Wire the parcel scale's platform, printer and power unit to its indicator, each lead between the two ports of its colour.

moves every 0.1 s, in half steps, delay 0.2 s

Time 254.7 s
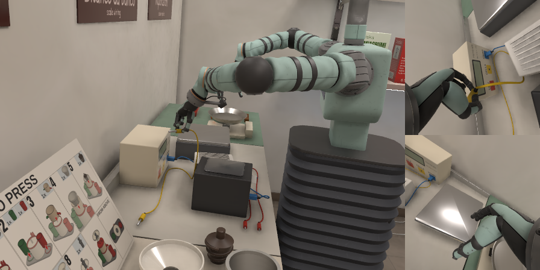C519 R536585639525593472408532522076t513494604i518581607m503584605e606520689 L489596540481589459558476422003t515473590i516451591m506462552e533534471

L511470549494534493500
L510480542495534496500
L509502535495534496500
L509530530493534495500
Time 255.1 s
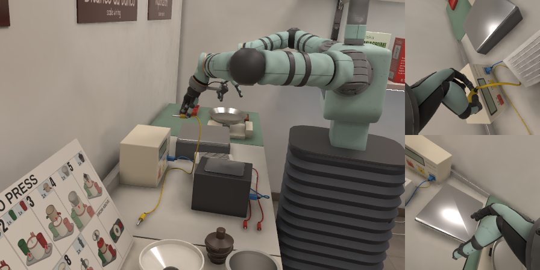C519 R536585640525593472408532522076t513494604i518581607m503584605e606520689 L491588553474588461534470411003t515472590i516451591m506462552e529530480

L506550520493534495500
L504560506495534496500
L503562499497528497500
L503560497497520497500
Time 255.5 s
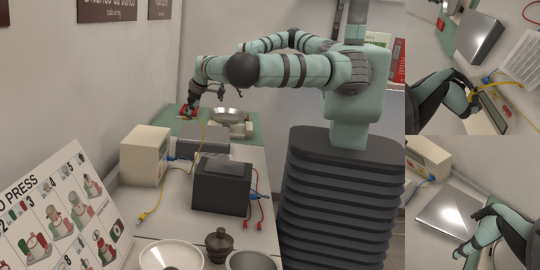C519 R536585640525593472408532522076t513494604i518581607m503584605e606520689 L492594560467588464509465407003t515472590i516451591m506462552e528535485

L503552497498510499500
L503544499500504500500t502493498
L503530499
L501512498
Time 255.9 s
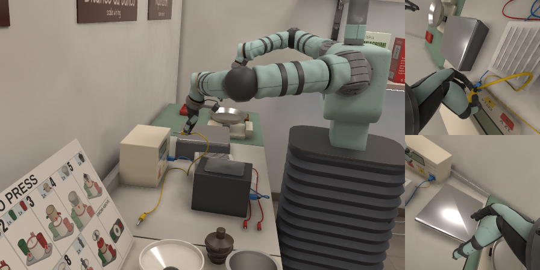C519 R536585639525593472408532522076t513494604i518581607m503584605e606520689 L492607560464588468493463407003t515472590i516451591m506462552e528544487

hold
L503498497
hold
hold
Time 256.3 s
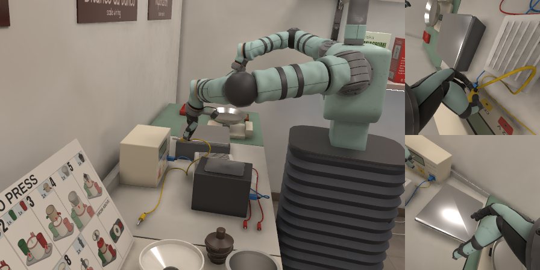C519 R536585640525593472408532522076t513494604i518581607m503584605e606520689 L492612560464588468492463407003t515473590i516451591m506462552e529546487

L501500498
L497522497499500502500
L494544493
L493560490501502503500
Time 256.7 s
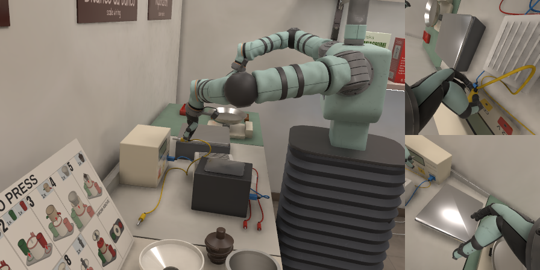C519 R536585640525593472408532522076t513494604i518581607m503584605e606520689 L492612560464588468492463407003t516473590i516451591m506462552e529547487

L492568488500502504500
L492564488500502504500
L491554490
L492542492
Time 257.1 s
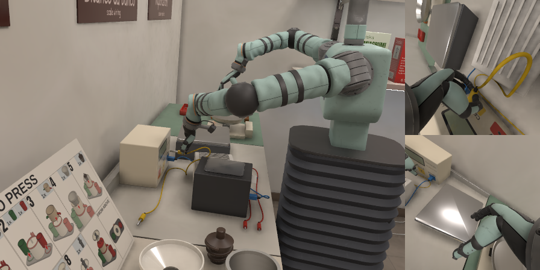C519 R536585640525592472408532522076t513494604i518581607m503584605e606520689 L490625558462587468492462408003t516473590i516451591m506462552e531555488

L495532491
L498516495
L501502498
Lt500491497i501509496
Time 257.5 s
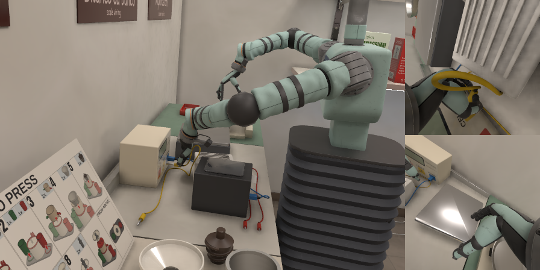C519 R536585640525593472408532522076t513494604i518581607m503584605e606520689 L488636557461586468492462408003t516473590i516451591m506462552e533561490

hold
hold
L499496497501502498500
L496496498500504496500
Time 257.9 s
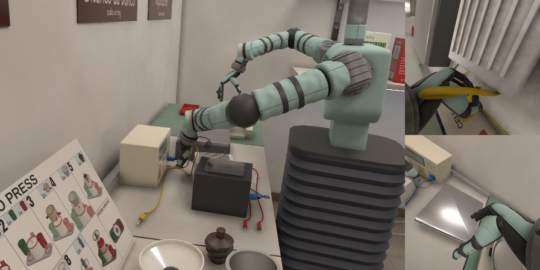C519 R536585640525593472408532522076t513494604i518581607m503584605e606520689 L488637557461586468492462408003t515472590i517451592m506462552e533561490

L496496498
L496496500500500500500
L494498499
L494498499
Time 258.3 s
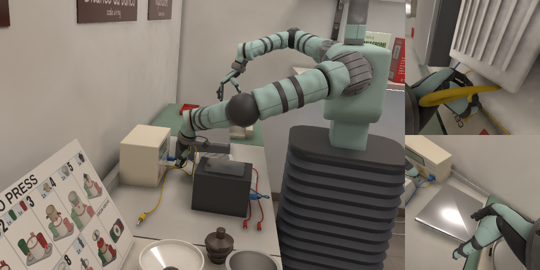C519 R536585640525592472408532522076t513494604i518581607m503584605e606520689 L487637556462587469490462408003t514472590i517451592m506462552e532561491

L496496500
hold
L501498498
hold
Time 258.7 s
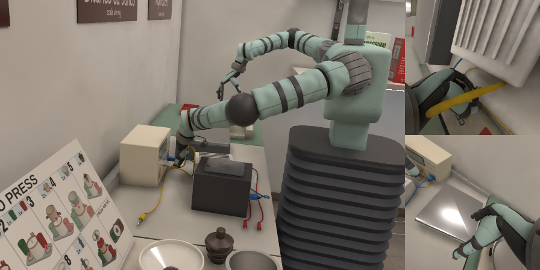C519 R536585640525593472408532522076t513494604i518581607m503584605e606520689 L485637557462587469490463408003t515472590i517451592m506462552e532561492

Lt501489495i501511494
L498498499t501486493i501514492
L495498502i501514491
L492498503
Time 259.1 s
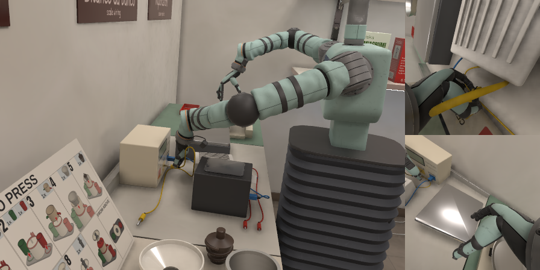C519 R536585640525592472408532522076t513494604i518581607m503584605e606520689 L485637557462587469490463408003t515472590i517451592m506462552e532561492

L491498500t501485492
L493496501
L491496500
L487496499
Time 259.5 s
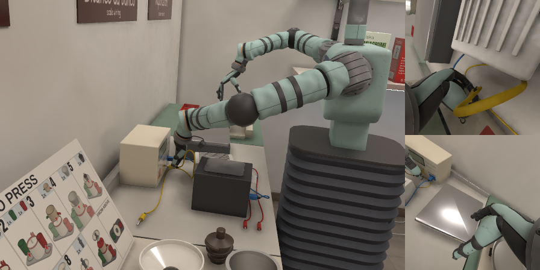C519 R536585639525593472408532522076t513494604i518581607m503584605e606520689 L483637557462587469490463408003t515472590i516452592m506462552e532561494

L487496499
L490496498
L488494497
L486494498
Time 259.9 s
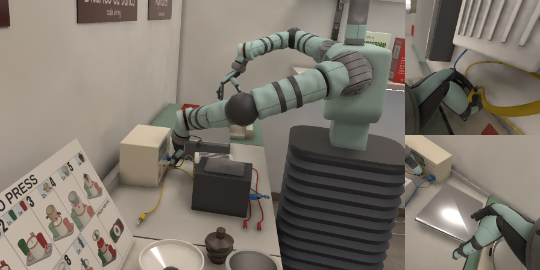C519 R536585640525593472408532522076t513494604i518581607m503584605e606520689 L481637557462587469490463408003t515472590i516452592m506462552e532562495

L484496497
hold
hold
hold
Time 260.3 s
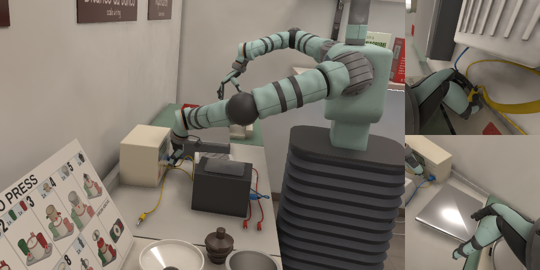C519 R536585640525593472408532522076t513494604i518581607m503584605e606520689 L480637557462587469490463408003t516472590i516452592m506462552e532562496

hold
L493494497i503516490
L491494496t500484492i503516489
Lt500483491i503517488
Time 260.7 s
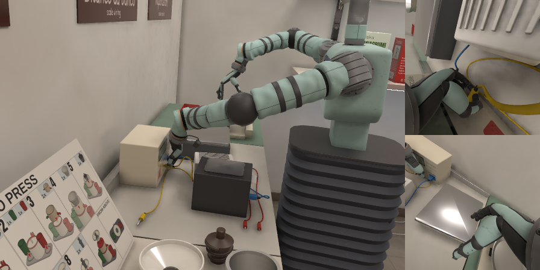C519 R536585640525592472408532522076t513494604i518581607m503584605e606520689 L479637557462587469490463408003t516472590i516452592m506462552e532562497

L493496497
hold
hold
L492496499
L487496499
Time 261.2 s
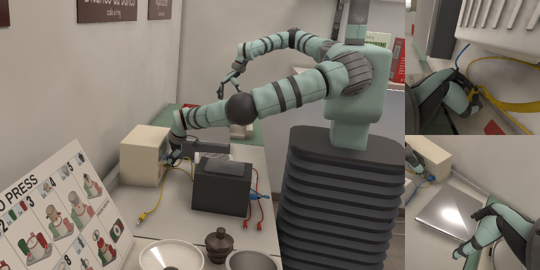C519 R536585640525593472408532522076t513494604i518581607m503584605e606520689 L479637557462587469490463408003t516472590i516452592m506462552e532562497

hold
L492494499
hold
hold
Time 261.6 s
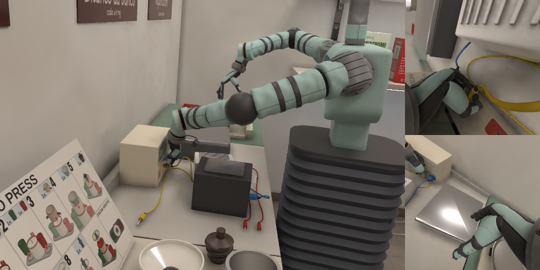C519 R536585640525593472408532522076t513494604i518581607m503584605e606520689 L478637558462587469490463408003t516472590i516452592m506462552e532562498

L498496499t499491496i501509495
L503498499t500501500i500501500
Li500499500
L501496498t500501500i500498500
L505486498t500501500i500498500
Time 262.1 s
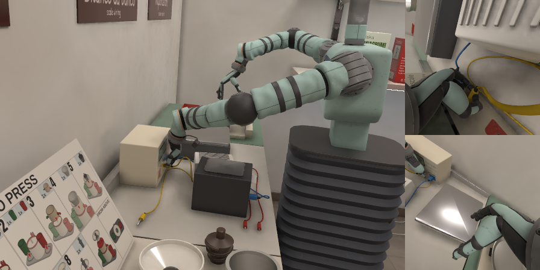C519 R536585640525593472408532522076t513494604i518581607m503584605e606520689 L478637558462587469490463408004t516474590i516452592m506462552e532562498

L511476496t500503500i500497500
L519462495t499506501i499492499m500501504e494474480
L524448495t499503500i499492498m500502506e492466474
L521432496i499495499m500501507e489458475
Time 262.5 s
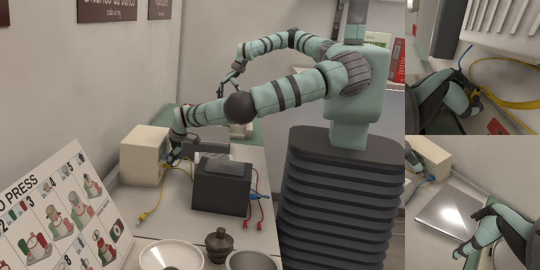C519 R536585640525592472408532522076t513494604i518581607m503584605e606520689 L480634558462587469490462408008t516476590i516448593m506462552e532561496

L514420498i499499500m500500505e490456478
L507412499m500499504
L503408499i500501500m500500503
L503414499i500501500
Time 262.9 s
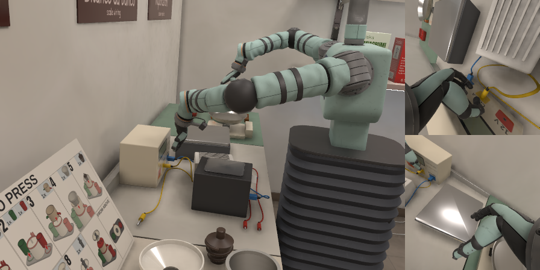C519 R536585640525593472408532522076t513494604i518581607m503584605e606520689 L483619557462587469490463408013t515478590i514442591m506464560e530551489

L503426499
L501440498
L501454498t499500500
L501474498
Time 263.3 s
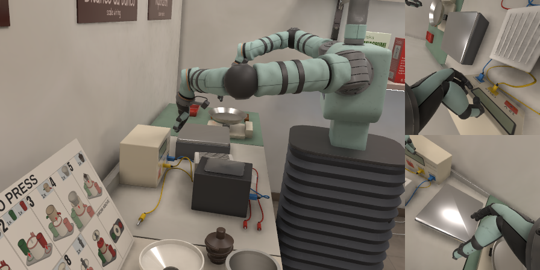C519 R536585640525592472408532522076t513494604i518581607m503584605e606520689 L483601557462587469490463408012t515478590i514443592m506464562e528541486

L503490499
hold
hold
L496500474504490502500
L490502448505478502500
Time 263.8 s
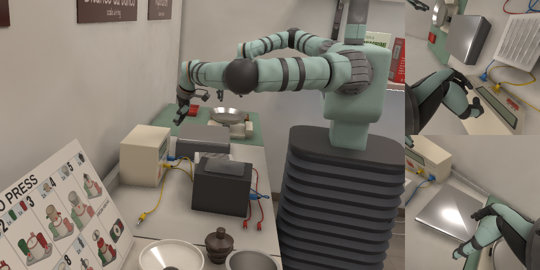C519 R536585640525592472408532522076t513494604i518581607m503584605e606520689 L483597557462587469490463408012t514478590i514443592m506464562e528538486

L490504430508470501500
L489504421510466502500
L485504419511466505500
L485506419509466504500
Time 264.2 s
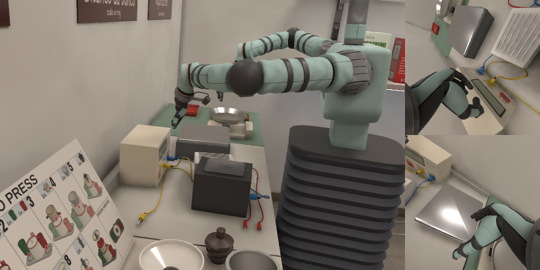C519 R536585640525592472408532522076t513494604i518581607m503584605e606520689 L482598547466588467504466406012t514478590i514443592m506464562e531538478

L486506422510466502500
L486504422510466502500
L485504419509464504500
L485504419509464504500
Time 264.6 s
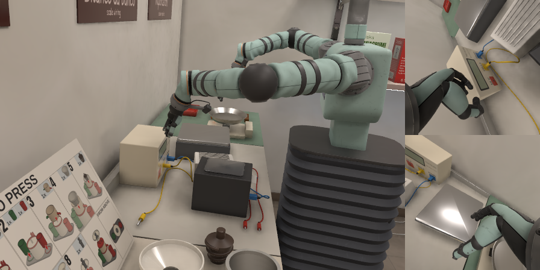C519 R536585639525593472408532522076t513494604i518581607m503584605e606520689 L478600530473590466530474408012t514478590i514443592m506464562e537538465

L487504420509466504500e526490466
L487506420510466502500
L485504419510466502500
L486506422509466504500
